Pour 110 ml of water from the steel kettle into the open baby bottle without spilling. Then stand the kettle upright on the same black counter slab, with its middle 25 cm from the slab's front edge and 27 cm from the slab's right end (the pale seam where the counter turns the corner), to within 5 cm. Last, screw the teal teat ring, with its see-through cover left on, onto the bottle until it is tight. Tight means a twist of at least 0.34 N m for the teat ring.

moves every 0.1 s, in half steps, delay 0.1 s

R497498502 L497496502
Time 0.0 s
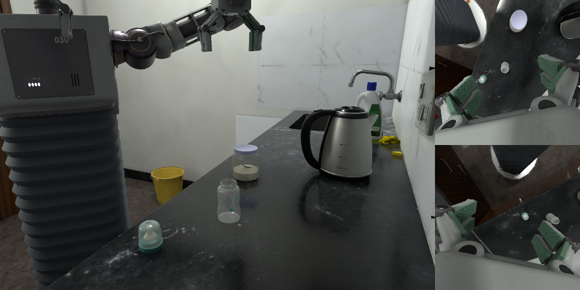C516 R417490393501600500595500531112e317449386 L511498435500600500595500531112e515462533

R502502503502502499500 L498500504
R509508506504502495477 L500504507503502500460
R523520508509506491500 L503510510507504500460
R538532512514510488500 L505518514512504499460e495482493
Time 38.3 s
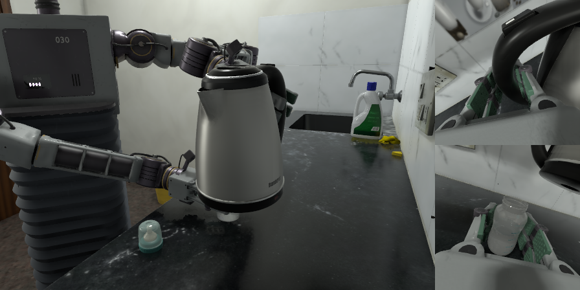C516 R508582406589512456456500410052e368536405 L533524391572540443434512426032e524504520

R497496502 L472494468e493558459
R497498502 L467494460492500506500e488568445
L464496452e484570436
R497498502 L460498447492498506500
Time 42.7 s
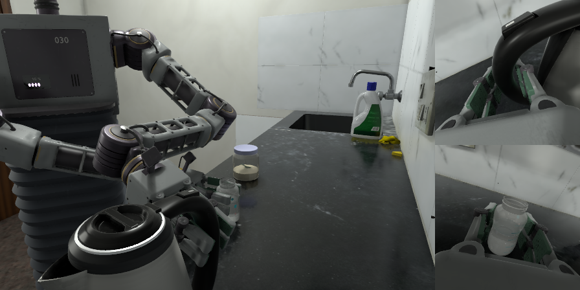C516 R508583406589512456456500410052e368536405 L500562339572539443437503423042e499545464

hold
hold
L492494506
L486486512
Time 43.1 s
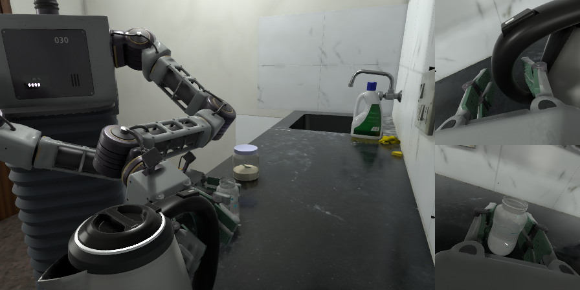C516 R508583406589512456456500410052e368536405 L500563339572540443437502423063e499545464

L473480521
L462476529
L452476536501500502500
L448478541501496509500
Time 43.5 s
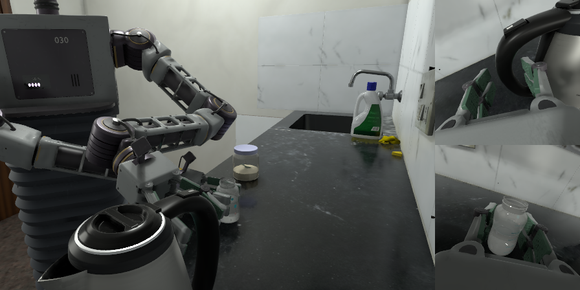C516 R508583406589512456456500410052e368536405 L494559344571540442437502423063e499545466

L451486545504492519500
L456494546505490528500
L462506544508486539500
L467514543509480547500
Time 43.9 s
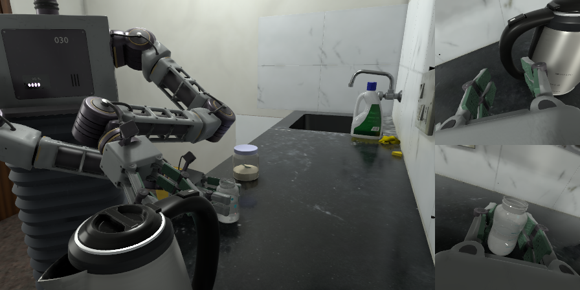C516 R508583406589512456456500410052e368536405 L484558353567552447441495420063e499547467

L468520542511478551500
L470520544513476550500
L468520545515474548500
L470520544516474547500
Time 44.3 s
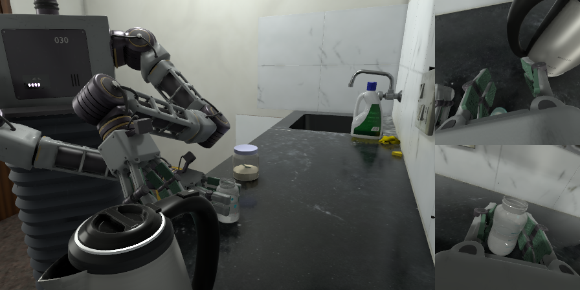C516 R508583406589512456456500410052e368536405 L478562362550578462458483411063e494552468

L470522544519472548500
L468522545519470548500
L468518542520470545500e497500495
L471516538521472539500e533472498
